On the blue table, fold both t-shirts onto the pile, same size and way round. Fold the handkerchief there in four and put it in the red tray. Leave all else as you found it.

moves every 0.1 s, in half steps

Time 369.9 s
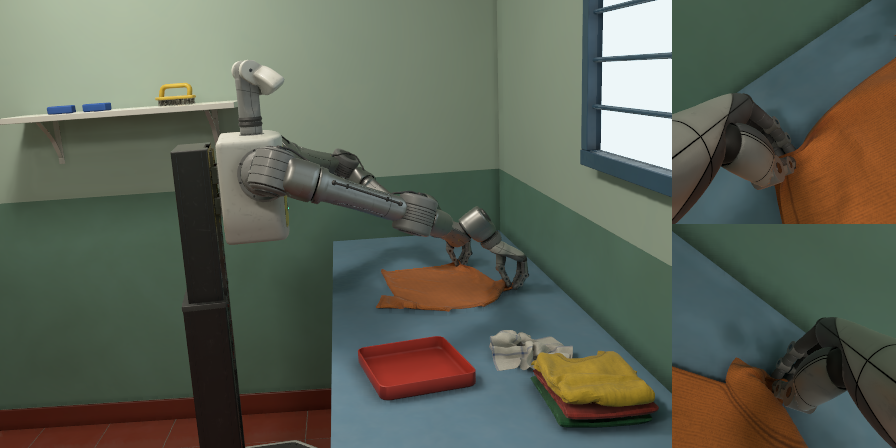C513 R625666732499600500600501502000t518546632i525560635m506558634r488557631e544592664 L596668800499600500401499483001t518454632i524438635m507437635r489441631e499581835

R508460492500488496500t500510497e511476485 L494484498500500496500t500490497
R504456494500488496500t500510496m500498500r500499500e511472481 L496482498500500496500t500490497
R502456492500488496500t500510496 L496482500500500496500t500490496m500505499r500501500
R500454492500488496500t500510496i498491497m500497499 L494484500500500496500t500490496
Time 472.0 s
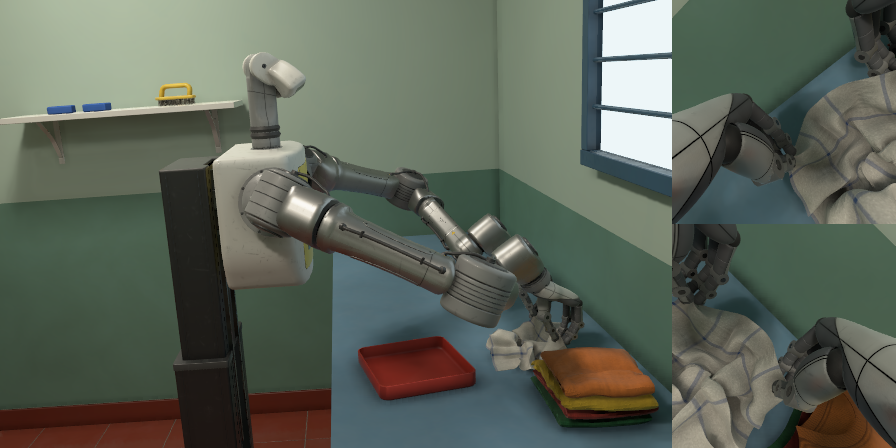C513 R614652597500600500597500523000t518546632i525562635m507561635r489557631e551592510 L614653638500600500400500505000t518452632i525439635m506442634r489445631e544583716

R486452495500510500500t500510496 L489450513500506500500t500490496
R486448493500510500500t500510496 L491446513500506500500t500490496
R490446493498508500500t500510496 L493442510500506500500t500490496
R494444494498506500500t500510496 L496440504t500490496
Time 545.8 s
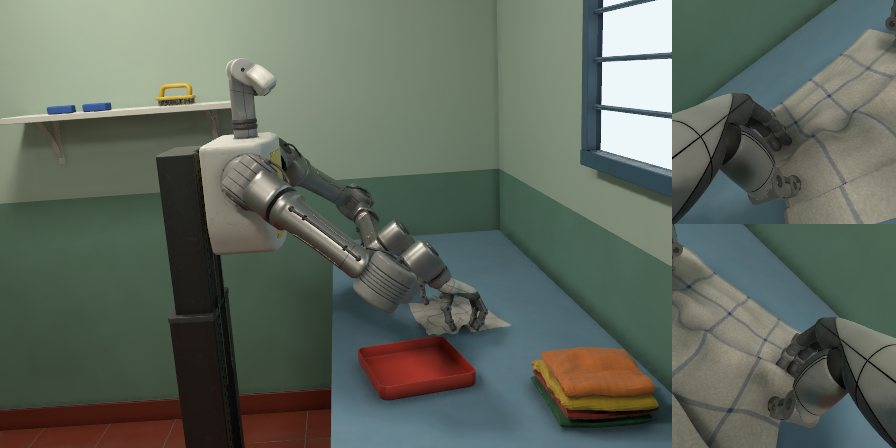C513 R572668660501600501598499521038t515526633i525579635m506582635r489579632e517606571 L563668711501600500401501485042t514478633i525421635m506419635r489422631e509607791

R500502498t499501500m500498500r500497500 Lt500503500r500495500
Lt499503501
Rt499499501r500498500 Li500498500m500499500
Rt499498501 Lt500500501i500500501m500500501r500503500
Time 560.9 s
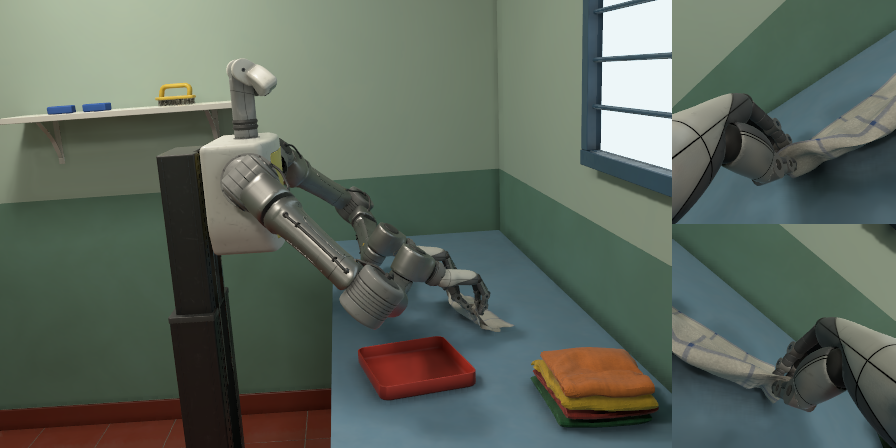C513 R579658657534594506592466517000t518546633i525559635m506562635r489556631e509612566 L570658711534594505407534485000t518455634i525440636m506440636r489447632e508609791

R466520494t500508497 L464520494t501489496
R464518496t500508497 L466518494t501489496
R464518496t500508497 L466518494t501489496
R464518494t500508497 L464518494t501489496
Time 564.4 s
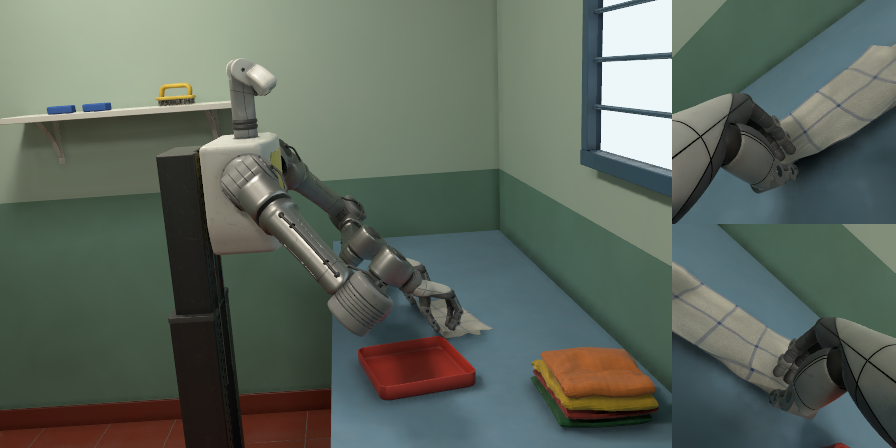C513 R558665654514599503597485519017t516534634i525567635m506567635r489568631e503613561 L549665708514599502402514485012t516464634i525435635m506435635r489434632e502616790

R492496500497500512500t500499500i500501500m500501500r500501500 L492496500499500512500t500501500i500499500m500499500r500499500
R492496500497500512500t499497500i500504500m500504500r500504500 L492496498497500510500t499504500i500496500m500496500r500496500
R490496499497500512500t500499500i500501500m500501500r500501500e516484501 L490496497497500510500t500501500i500499500m500499500r500500499
R490496497497500512500t499496500i500504500m500504500r500504500e516482501 L490496499499500512500t499504500i500496500m500496500r500496500
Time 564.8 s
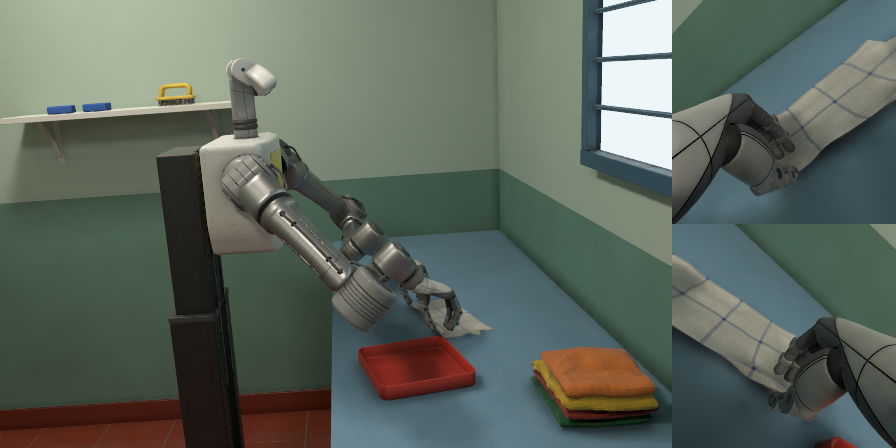C513 R556665653506600501598494520023t515531634i525571635m506571635r489571631e506611562 L547665707506600501401506484019t516467634i525432635m506432635r489431631e502615790

R490494497497500512500t499493500i500506500m500506500r500506500 L490496499499500512500t499506500i500494500m500494500r500494500
R488494497t498490500i500509500m500510500r500509500 L488496499500500508500t499509500i500491500m500491500r500490500
R484496497i500508500r500508500 L484496499t498510500i500490500m500490500r500490500
R482496497 L482494497
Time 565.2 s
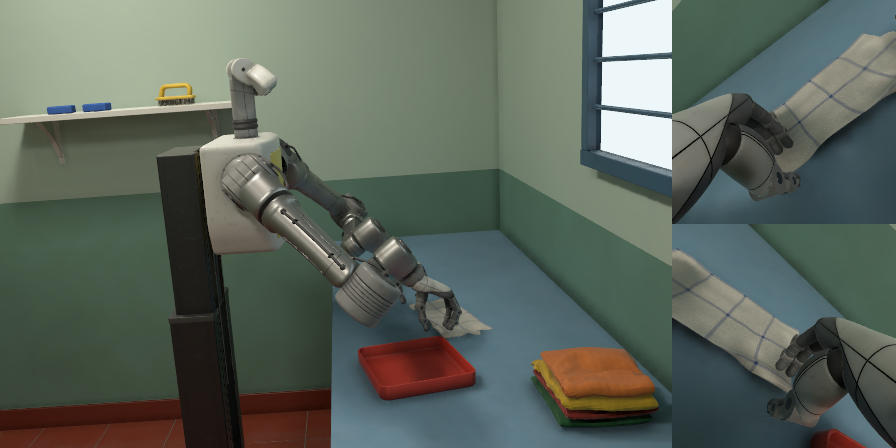C513 R554664653500600500598500520041t514522634i525579635m506579635r489579631e507609561 L544664707500600500401500484036t514475634i525424635m506423635r489422631e503615790

R482494497 L482492497i500496500
R484488499 L484490497
R486484499 L486486497
R488482499 L488482497
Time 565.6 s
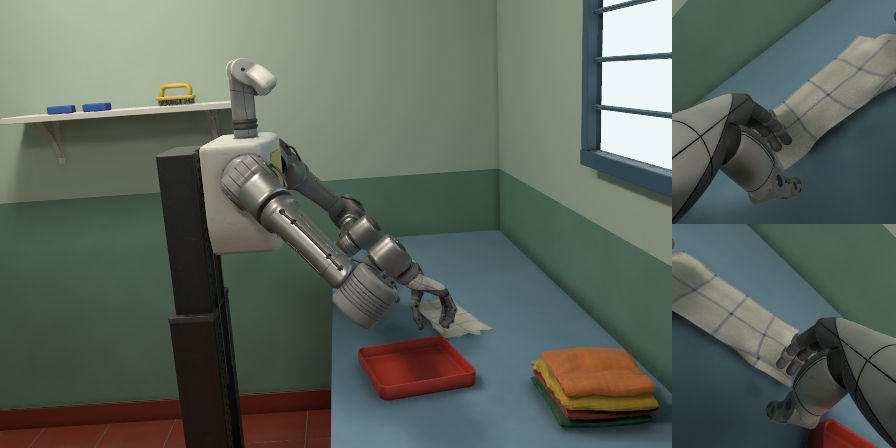C513 R551662652501600500598499520044t514521634i525581635m506581635r489581631e506609560 L541662706500600500401500484043t514479634i525420635m506420635r489419631e502616790

R490480499 L490478497
R492480500 L492480500e510492499
R494482500 L494482500e510490501
R496488500 L496488500
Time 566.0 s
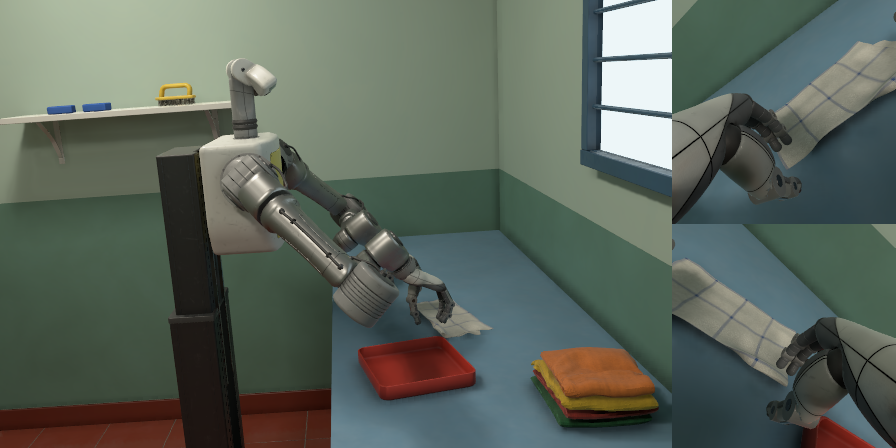C513 R549658652501600500598499520044t514521634i525581635m506581635r489581631e507608560 L540658706500600500401500484043t514479634i525420635m506420635r489419631e503614790

hold
hold
R500496498500496502500t500501500i500499500m500499500r500499500 L500496500500504500500
R504494498500492502500 L502494500500508500500t499503500i500496500m500496500r500496500
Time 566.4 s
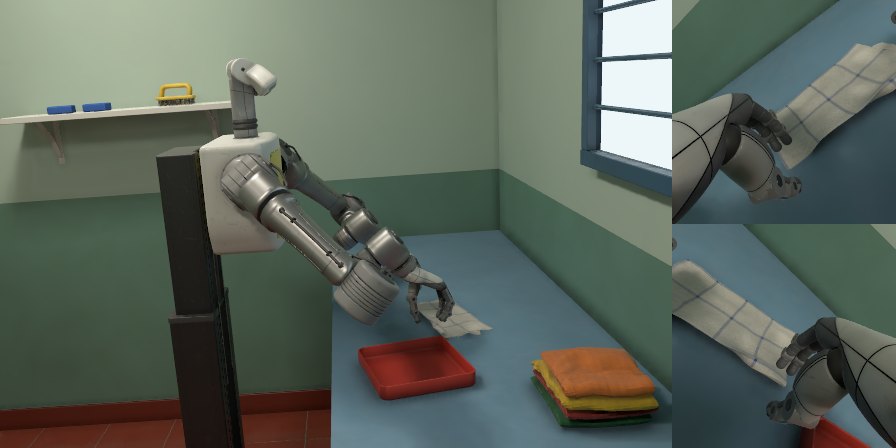C513 R550657652500600500598500521043t514521634i525581635m506580635r489581631e507607559 L540658706500600500401500486043t514479634i525420635m506419635r489419631e504614790

R508490498500486500500 L506490502500512500500t499505500i500494500m500494500r500494500
R510486499500480500500e511466485 L508488502500518500500
R512486497500476500500e511458481 L510486503500522500500
R514486495500472500500 L510486501498526500500
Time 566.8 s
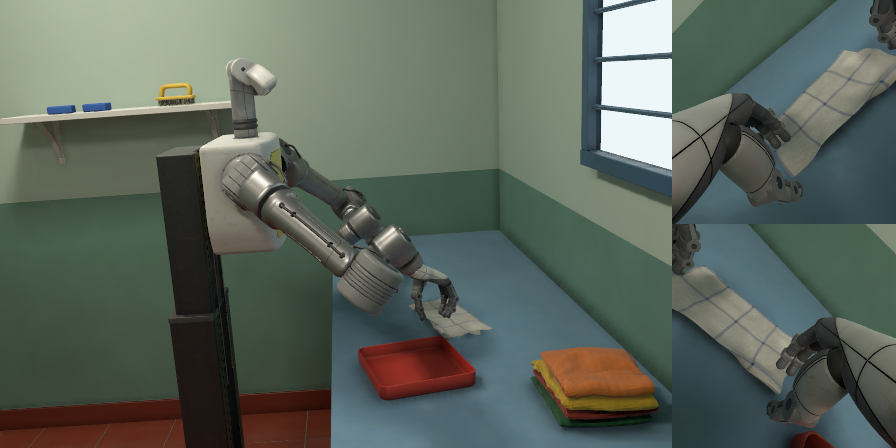C513 R552655652500600499593501536042t514522634i525580635m506580635r489581631e509601556 L542655706500600501400500500054t513484634i525414635m506414635r489413631e504609794

R516486495500472500500 L510488501498526500500
R516486497500472502500 L512488503500526500500
R514488495500472502500 L512488503500526500500
R514488495502472500500 L512490501498526500500
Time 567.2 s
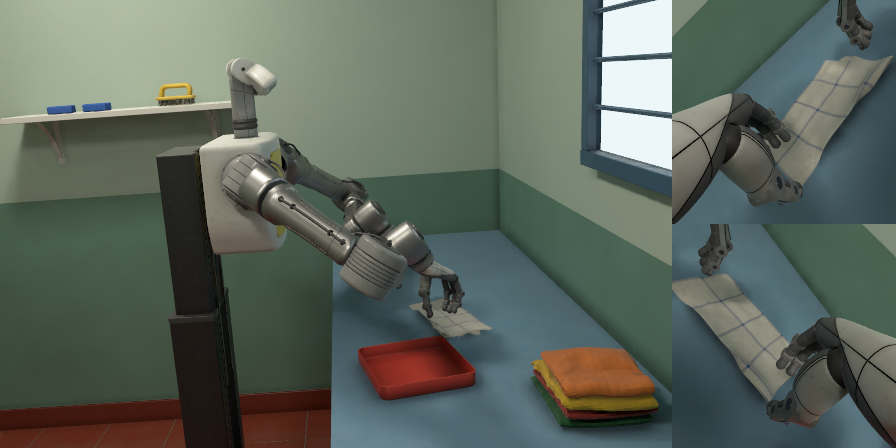C513 R556653651499600499584502555042t514522634i525580635m506580635r489581631e510592553 L545653707500600501402500520054t513484634i525414635m506414635r489413631e505602799

R516490495502472500500 L512492501498526500500e505462522
R516492495500470500500 L510492501500526500500t500501500
R516494495500470502500 L512494501500526500500t500503500i500498500m500498500r500497500
R516496495500472502500 L512496501498526500500
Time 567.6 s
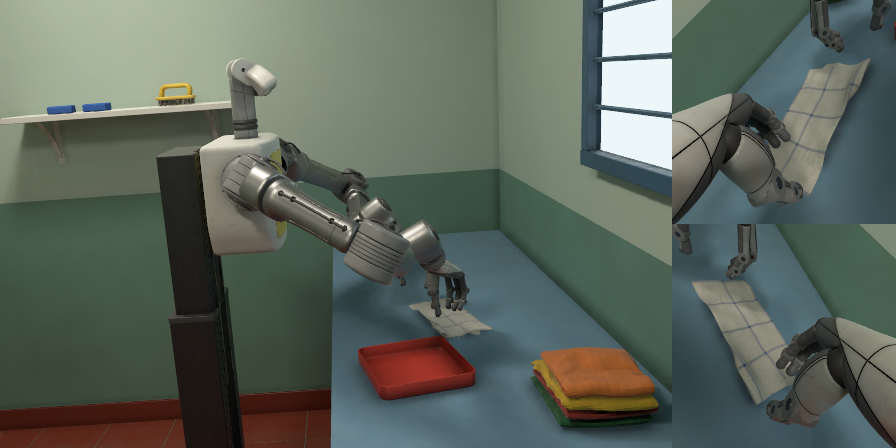C513 R560652650498600499570502572042t514522634i525580635m506580635r489581631e512584551 L548652707500600500408500538056t513485634i525413635m506413635r489412631e505595803

R518498495500472500500 L512498501498526500500i500498500m500498500r500498500
R518498495498472500500 L510500503498526500500
R518498493498472502500 L512500501498526500500
R522500493498472502500 L516500501500524500500
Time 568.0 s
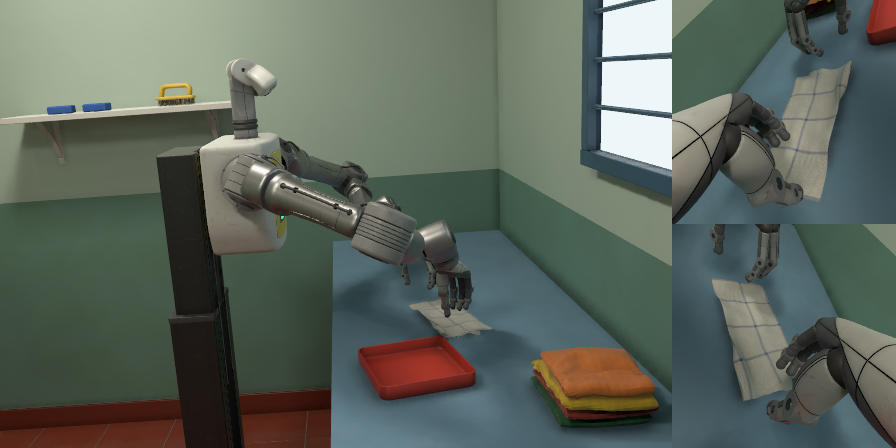C513 R564652648498600497553504585042t514522634i525580635m506580635r489581631e516576551 L551653707500600500417500555059t512487634i525412635m506412635r489411631e505589806

R524500493500472500500e529448518 L514500499500524500500
R523500491500472500500 L514502499498524500500
R523500491498472500500 L514502501498524500500
R522502493498472500500 L514504501498524498500
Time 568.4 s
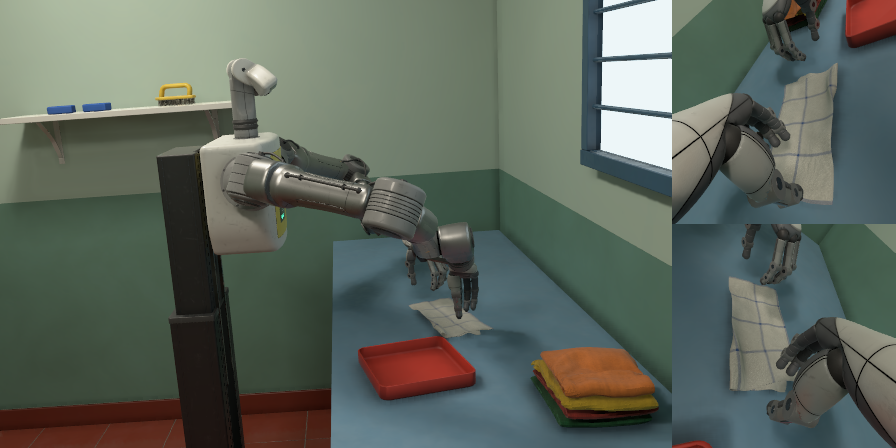C513 R570653647499600496534504594042t514522634i525580635m506580635r489581631e522565555 L554653707500600499428500569059t512487634i525412635m506412635r489411631e507584807

R522504493498472500500 L514504501500524498500
R523504491498472500500 L514506501500524500500
R521504491498472502500 L512506499498524500500
R518506493498470502500 L512506499498524500500e523466489
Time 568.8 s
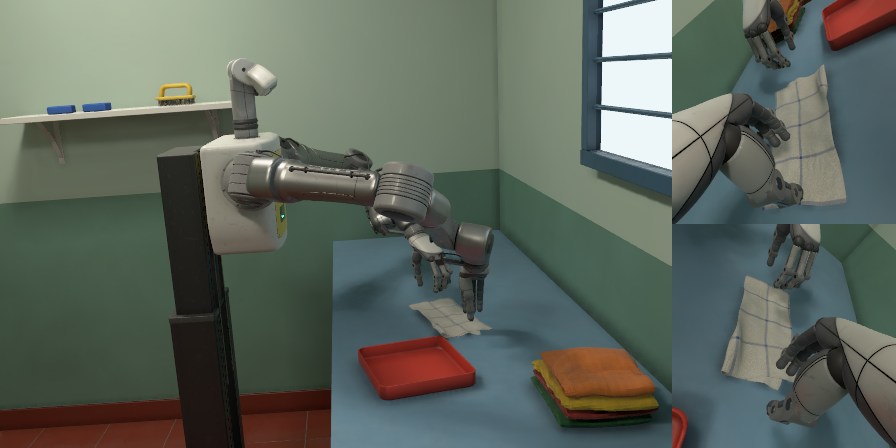C513 R575654645499600495514505599042t514522634i525580635m506580635r489581631e527559562 L557655707500600498442501581059t512487634i525412635m506411635r489411631e510579806

R514506495498470500500 L510508501500526500500
R510508497498470500500 L508510500500526500500
R508510494498472500500 L504512498500524500500
R506512498498472500500 L502512498500522500500
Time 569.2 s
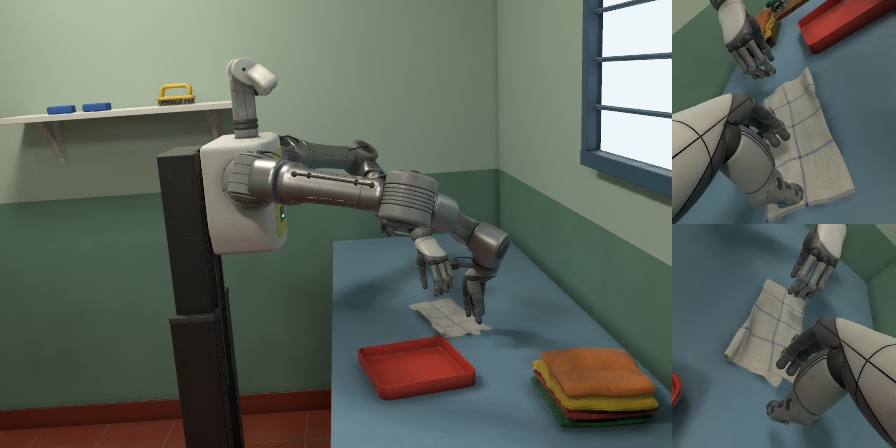C513 R578656644501600494493506600042t514522634i525580635m506580635r489581631e529563565 L559658707500600499458501591059t512487634i525412635m506411635r489411631e514571804

R502514498498478500500 L502516500500518500500
R498516500498484502500 L500518500500514500500
R498518500 L498518500
R498518500500498500500 L496518500
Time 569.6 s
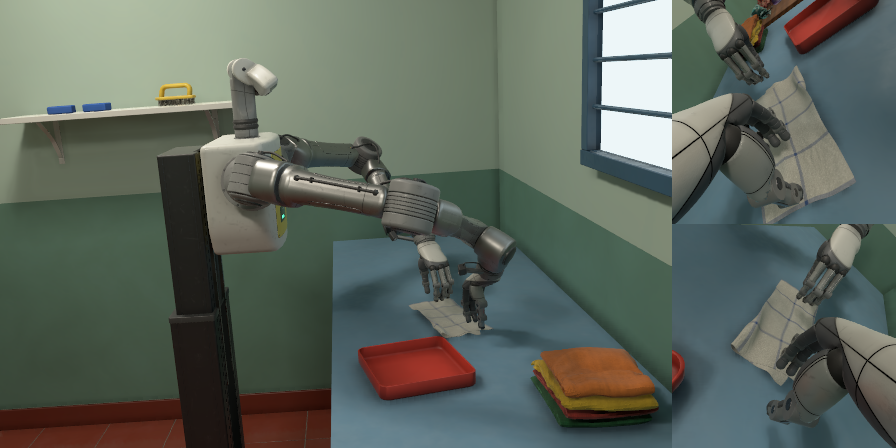C513 R578660644500600493483507598042t514522634i525580635m506580635r489581631e531568568 L560662707500600498466501594059t512487634i525412635m506411635r489411631e518569801

R498512500 L496512500
hold
hold
hold
R498500498e504498506 L498500498
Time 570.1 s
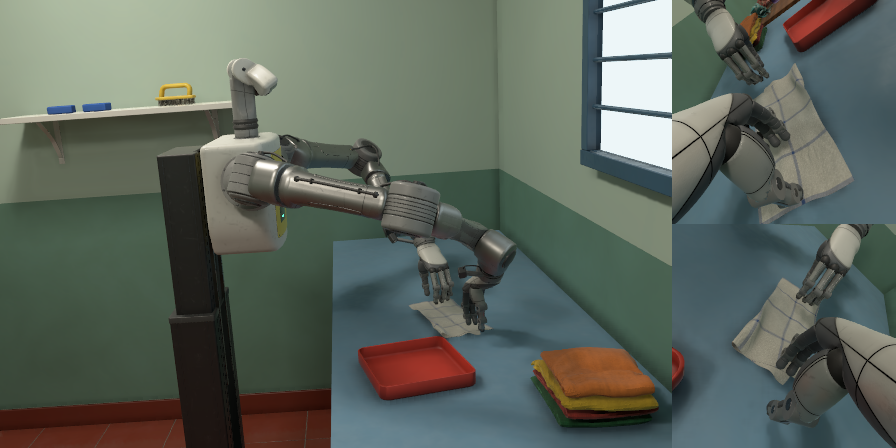C513 R578661644500600493483507598042t514522634i525580635m506580635r489581631e531569569 L560663707500600499465501594059t512487634i525412635m506411635r489411631e518571801

R498504498 L498502498
R498508500 L498506496
R498510500 L498508494
R498510500500500498500 L498508494498502498500
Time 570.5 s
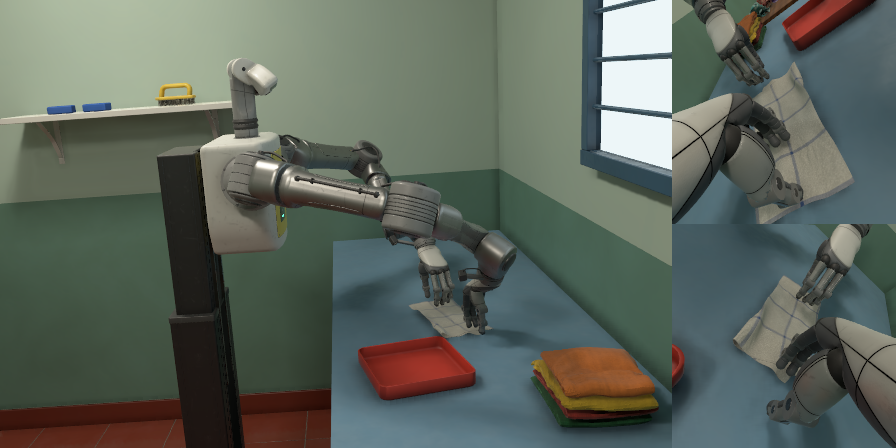C513 R579663644501600493483507598042t514522634i525580635m506580635r489581631e531569569 L560665706500600498465502594059t512487634i525412635m506411635r489411631e518572800

R498512500 L498510494
R496514500 L498510494
R498512500 L498508494
R498508498 L498506496
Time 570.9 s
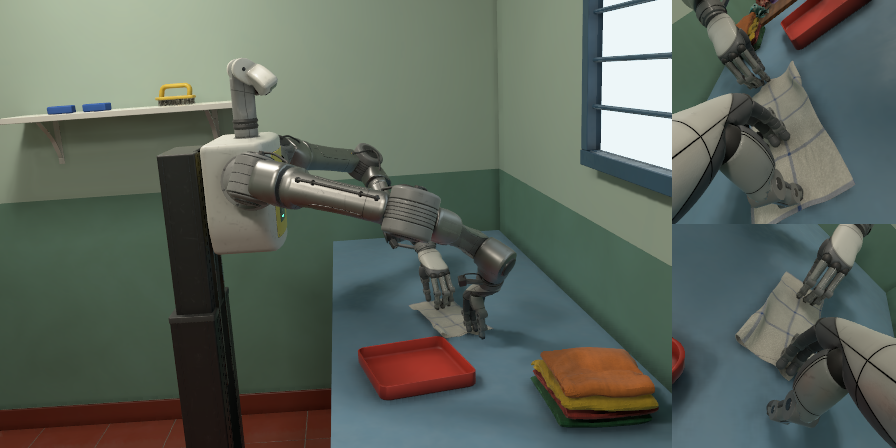C513 R579666644501600493483507598042t514522634i525580635m506580635r489581631e531571570 L560667705501600498466502594059t512487634i525412635m506411635r489411631e518574799

R498504498 L498504496
hold
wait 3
R498500500 L498500500
L498502500
